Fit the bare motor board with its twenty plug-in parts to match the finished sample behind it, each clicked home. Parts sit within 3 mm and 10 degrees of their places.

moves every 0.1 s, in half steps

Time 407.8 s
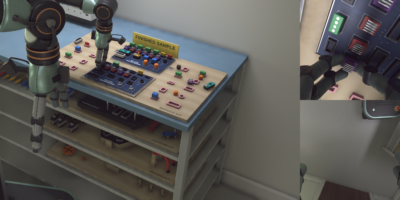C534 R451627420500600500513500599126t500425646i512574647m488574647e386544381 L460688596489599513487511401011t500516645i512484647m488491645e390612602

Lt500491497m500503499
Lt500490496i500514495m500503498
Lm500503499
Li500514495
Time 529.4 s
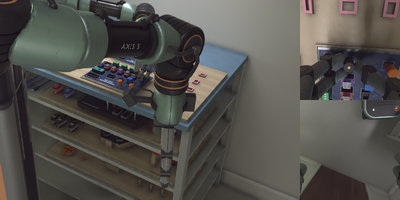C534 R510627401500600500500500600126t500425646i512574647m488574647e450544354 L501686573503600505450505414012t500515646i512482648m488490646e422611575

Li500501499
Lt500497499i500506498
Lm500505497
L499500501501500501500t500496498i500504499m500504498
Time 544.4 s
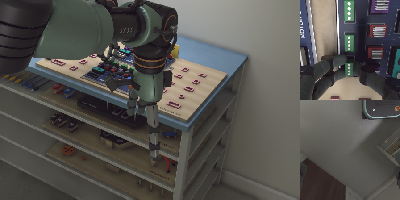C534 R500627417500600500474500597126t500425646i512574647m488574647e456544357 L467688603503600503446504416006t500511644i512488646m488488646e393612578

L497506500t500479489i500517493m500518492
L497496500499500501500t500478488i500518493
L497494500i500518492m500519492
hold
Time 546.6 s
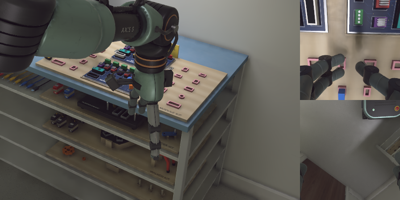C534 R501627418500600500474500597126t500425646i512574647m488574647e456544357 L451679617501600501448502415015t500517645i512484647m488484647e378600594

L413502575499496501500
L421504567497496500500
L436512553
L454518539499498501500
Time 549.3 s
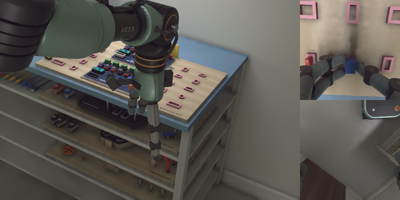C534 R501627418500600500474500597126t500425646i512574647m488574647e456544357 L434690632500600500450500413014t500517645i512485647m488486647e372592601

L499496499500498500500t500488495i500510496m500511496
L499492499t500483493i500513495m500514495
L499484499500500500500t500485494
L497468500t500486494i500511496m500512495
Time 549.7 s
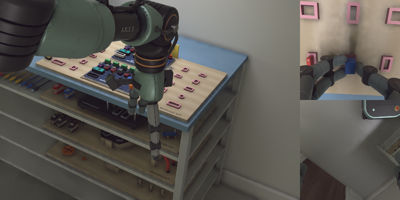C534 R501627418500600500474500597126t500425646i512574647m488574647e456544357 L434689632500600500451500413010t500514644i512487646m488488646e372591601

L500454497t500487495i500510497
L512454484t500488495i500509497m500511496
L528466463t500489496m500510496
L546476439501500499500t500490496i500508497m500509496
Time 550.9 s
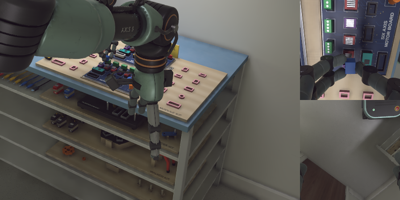C534 R501627418500600500474500597126t500425646i512574647m488574647e456544357 L469678590502600502450502413010t500515645i512487646m488488646e391614570

L569504411503500500500
L553508429t500493497i500505498m500507498
L540512447501500499500m500506498
L518520474
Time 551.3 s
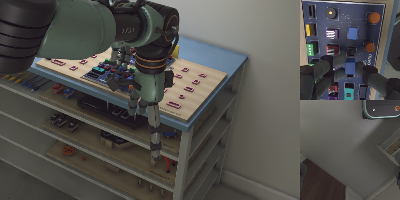C534 R501627417500600500474500597126t500425646i512574647m488574647e456544357 L481680574501600503450503413010t500515645i512487646m488488647e403618552

L504524493t500494497
L496522502
L497514503
Lt500492497i500506498m500508497
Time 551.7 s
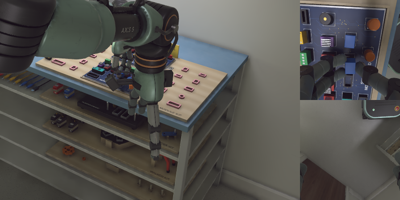C534 R501627418500600500474500597126t500425646i512574647m488574647e456544357 L482684573502600503450504413011t500515644i512487646m488488647e404618551

Lt500490496i500507497m500509496
hold
Li500508497
Lt500489496
hold
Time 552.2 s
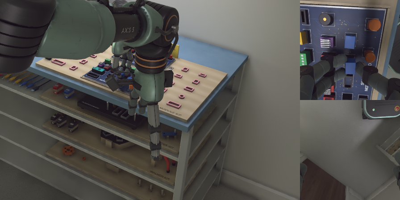C534 R501627418500600500474500597126t500425646i512574647m488574647e456544357 L482684573502600503450504413010t500515645i512487646m488488646e404618551

Lm500509496
L497500503
hold
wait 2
L499500504496504502500
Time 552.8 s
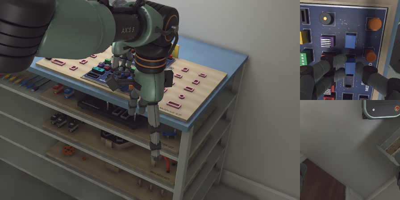C534 R501627418500600500474500597126t500425646i512574647m488574647e456544357 L482684574502600503450504413010t500514645i512487646m488488646e404618551

L497502506493506505500
L499504507495506503500
L497504503
L496504502
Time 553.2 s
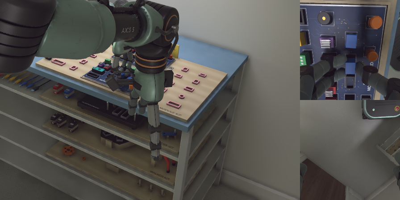C534 R501627418500600500474500597126t500425646i512574647m488574647e456544357 L482685574500600500447500415010t500514645i512487646m488488646e405617554

L496506502
L497510500
L499512501
hold
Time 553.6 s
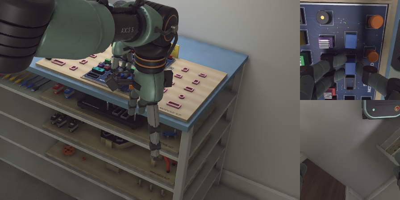C534 R501627417500600500474500597126t500425646i512574647m488574647e456544357 L482686574500600500447500415010t500514644i512487646m488488646e405617554

L497508500
L497508500
Lt500489495i500508497
Lt500486494i500511496m500512496
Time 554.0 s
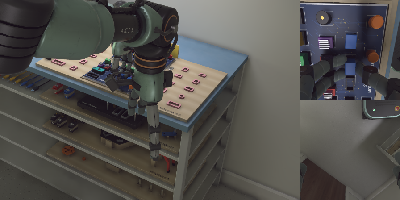C534 R501627417500600500474500597126t500425646i512574647m488574647e456544357 L482687574500600500447500415009t500514644i512487646m488488646e406617554

L497514500t500478489i500517493m500518492
L497518500t500476488i500519492m500520491
L497522500
L497522500m500521491
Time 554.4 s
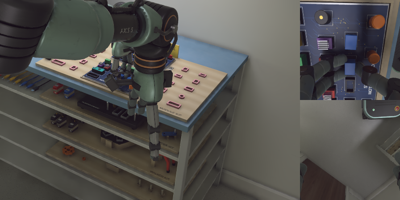C534 R500627417500600500474500597126t500425646i512574647m488574647e456544357 L482688574501600500447500415008t500514644i512488645m488489645e406617554

L497520500t500476487i500519491m500520491
hold
hold
hold
L497506500
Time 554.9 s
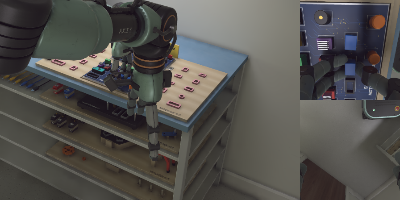C534 R500627417500600500474500597126t500425646i512574647m488574647e456544357 L482688574501600501447501415008t500514644i512488645m488489645e406617554

L496496502t500475486m500521490
L499494501
hold
hold
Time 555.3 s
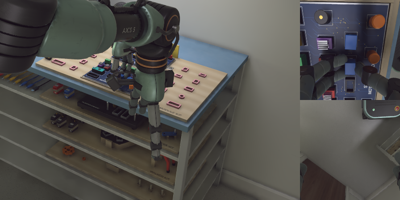C534 R501627418500600500474500597126t500425646i512574647m488574647e456544357 L482688574500600500447500415008t500513644i512488645m488489646e405618554

hold
L499498501t500487495i500510496m500511496
L499500501t500501500i500501500m500501500
Lt500501500i500499500m500499500
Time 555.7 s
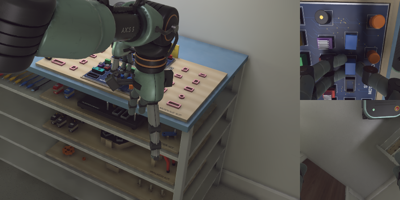C534 R501627418500600500474500597126t500425646i512574647m488574647e456544357 L482687574500600500447500415011t500515644i512487646m488488646e405617554

L499498501t500501500i500498500m500498500
L497490500
L497480500
L497472500t500499499
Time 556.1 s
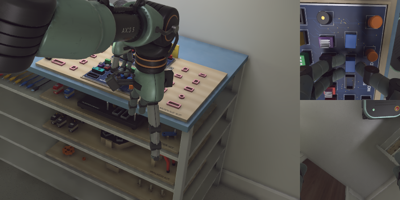C534 R501627418500600500474500597126t500425646i512574647m488574647e456544357 L482685574500600500447500415014t500516644i512485646m488486646e405618554

L495470503500502500500
L485474508500516500500i500499500m500498500
L473482516500534500500t500502501i500498500m500497500
L455488524500556500500
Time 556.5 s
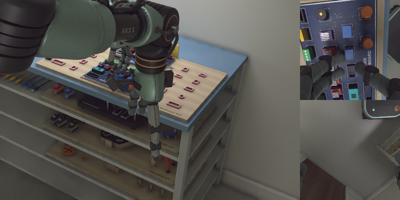C534 R501627418500600500474500597126t500425646i512574647m488574647e456544357 L478680576500600500435500424015t500516644i512484646m488484646e402618555

L439494532500572500500t500503501
L428494538500586500500t500502501i500498501
L424496539500592500500
L423496541500594500500
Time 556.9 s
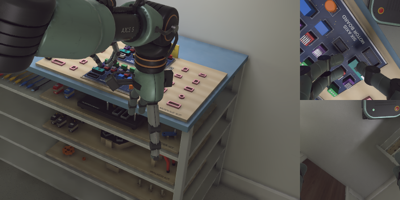C534 R501627418500600500474500597126t500425646i512574647m488574647e456544357 L464679583500600500403501475019t500519645i512483647m488483646e388616564

L423496538500594500500
L424496539500594500500
L423498541500596500500
L423500541500596500500
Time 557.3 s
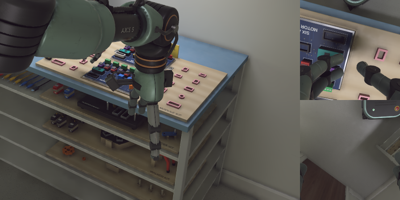C534 R501627418500600500474500597126t500425646i512574647m488574647e456544357 L449679591501600500409500540019t500519645i512482647m488483646e373608577

L423500538500594500500
L423500538500594500500
L424500539500594500500
L424502539500594500500
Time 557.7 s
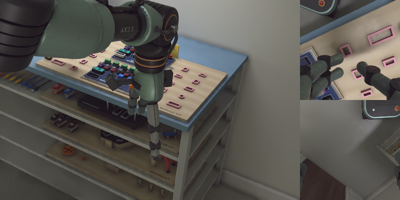C534 R501627418500600500474500597126t500425646i512574647m488574647e456544357 L433679599501600500453500588019t500519645i512482647m488483646e361593592

L424502539500596500500
L426502538500594500500
L426502538500594500500
L427502537500590500500
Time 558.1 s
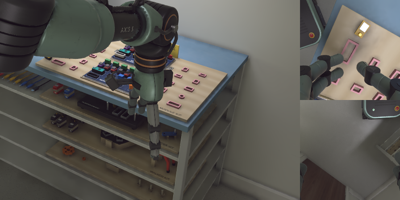C534 R501627418500600500474500597126t500425646i512574647m488574647e456544357 L418680607501600500518500598019t500519645i512482647m488483646e356573606

L434504535500582500500
L445506528500568500500
L461510519500548500500
L479514511501526501500
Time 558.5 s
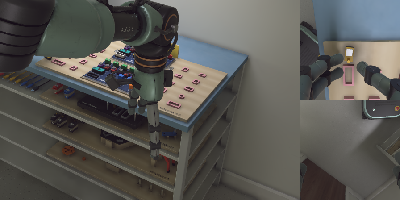C534 R501627418500600500474500597126t500425646i512574647m488574647e456544357 L408682612500600500558500582019t500519645i512482647m488483646e358561613

L493516502
L499512499500500500500
hold
hold
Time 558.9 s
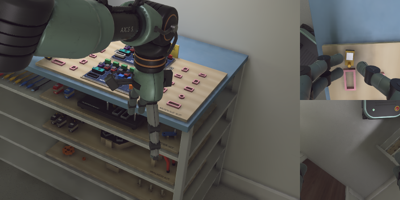C534 R500627418500600500474500597126t500425646i512574647m488574647e456544357 L408684612500600500559500581019t500519645i512482647m488483646e356565609

hold
hold
hold
L499498499
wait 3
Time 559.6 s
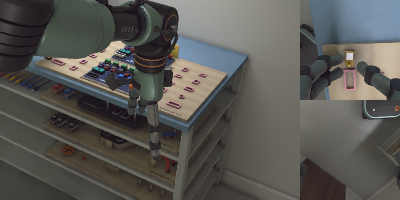C534 R501627418500600500474500597126t500425646i512574647m488574647e456544357 L408684612500600500558500581019t500519645i512482647m488483646e356565609

L499508499t500503500i500497500m500497500
L499518499500502500500
L497526500
L499528499
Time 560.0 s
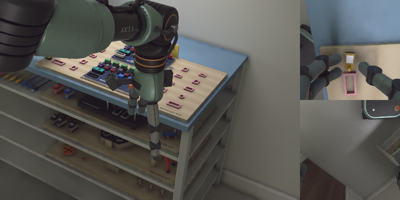C534 R501627418500600500474500597126t500425646i512574647m488574647e456544357 L408688612500600500559500581024t500521645i512480647m488480646e354571605

L499524499
L500516497
L499508499
hold
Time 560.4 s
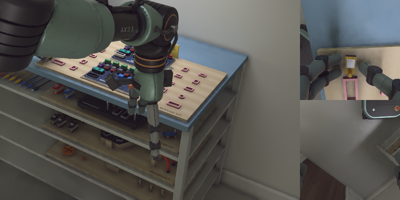C534 R501627418500600500474500597126t500425646i512574647m488574647e456544357 L408691611500600500559500581025t500521645i512480647m488480646e353576601

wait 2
Lt500495500i500506500m500504500
L499498501
Lt500495500m500504500
L499500501t500495500i500505500m500504500
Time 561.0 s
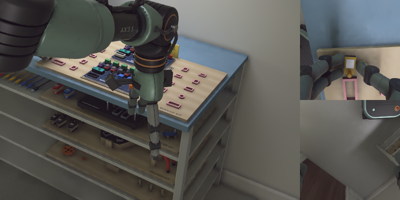C534 R501627418500600500474500597126t500425646i512574647m488574647e456544357 L408691612500600500559500581016t500517645i512485647m488483646e353576601

Lt500496500m500504500
L499498499500498500500t500499500i500501500m500499500
L499494499t500489495i500509496m500508497
L499486501500500500500t500480490i500516493m500515494
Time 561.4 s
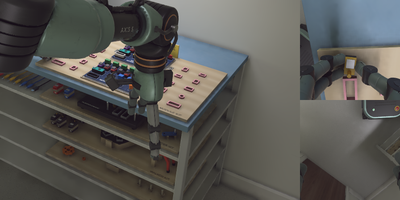C534 R501627418500600500474500597126t500425646i512574647m488574647e456544357 L408690612500600500558500581012t500514645i512486647m488485646e353576601

L499468501t500478489i500518492m500517493
L501454499
L518454489t500480490
L538464478
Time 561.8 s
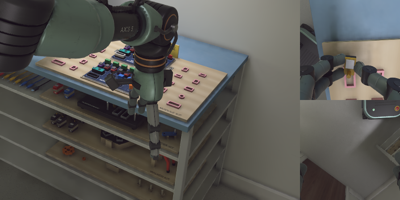C534 R501627418500600500474500597126t500425646i512574647m488574647e456544357 L410682611500600500559500581010t500513645i512487647m488486646e356565610

L566476465499496501500t500481491
L585484456
L602488446497494500500i500517493
L607492443497494500500
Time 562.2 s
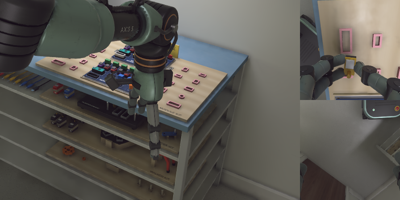C534 R500627418500600500474500597126t500425646i512574647m488574647e456544357 L428679602500600498556502583010t500513645i512487647m488486646e357581601

L610496443496494502500
L614498441497496503500
L610500443499496501500
L609502445499494501500
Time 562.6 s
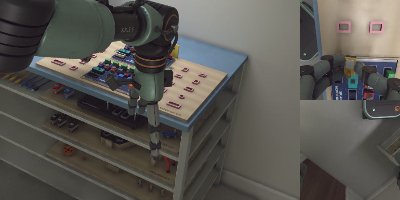C534 R501627418500600500474500597126t500425646i512574647m488574647e456544357 L452679590498600496553504585010t500513645i512487647m488486646e373606581

L605502446499494501500
L595504451499496501500
L574508459499496501500
L554512470
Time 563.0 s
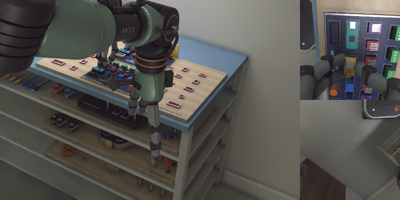C534 R501627418500600500474500597126t500425646i512574647m488574647e456544357 L470681581497600495550506586010t500513645i512487647m488486646e393616565

L526520486
L507524498
L499522501
L497514503
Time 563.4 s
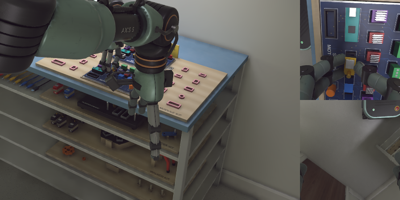C534 R501627418500600500474500597126t500425646i512574647m488574647e456544357 L472685580497600495550506586010t500513645i512487647m488486646e398617562

L497506500
hold
hold
hold
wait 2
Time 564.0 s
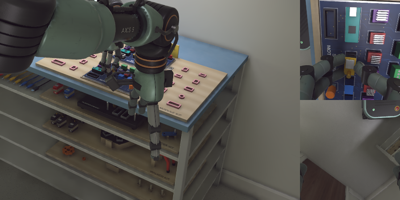C534 R501627418500600500474500597126t500425646i512574647m488574647e456544357 L472686580497600495550506586010t500513645i512487647m488486646e398617561

L497498503
hold
Lt500482492
hold
hold
